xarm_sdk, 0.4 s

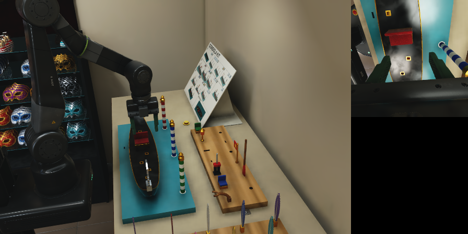R 397 73 146, 1 0 -100, 100 -1 1, 72. Base. Camera 353 -1007 805, 13 86 -50, 98 -18 -5
arm.set_servo_cartesian([397.4, 73.4, 146.4, 179.7, -0.2, 89.7])
arm.set_gripper_position(558)
base.move(0.0, 0.0, 0.0)

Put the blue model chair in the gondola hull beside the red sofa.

arm.set_servo_cartesian([451.2, -13.6, 145.3, 179.7, 0.0, 89.7])
